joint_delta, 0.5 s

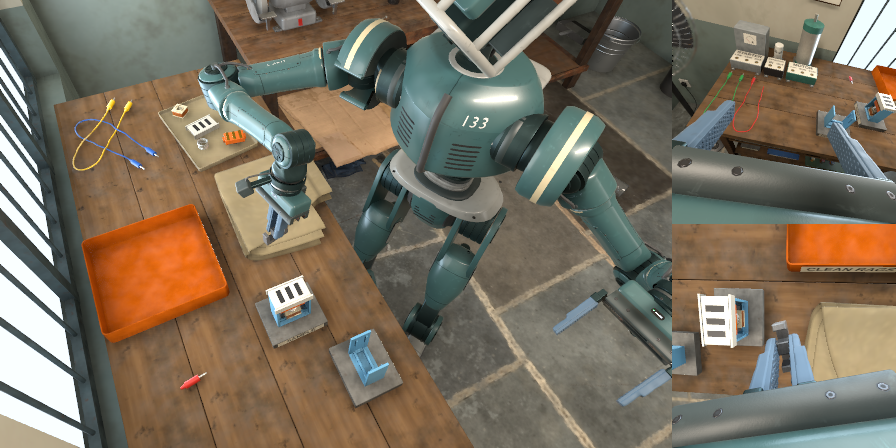R joints 76 48 -71 127 -109 101 85, 407 -178 187, 26 -6 -96, -20 -98 1, 13. L joints -13 47 62 132 -90 86 -13, 355 406 327, 81 -32 -48, -40 -92 -5, 110. Torso joints 439. Base. Camera 773 222 964, -48 -33 -82, -61 79 4

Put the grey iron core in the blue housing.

R537263453335491427233487 L500499500500500500499500 B500500500
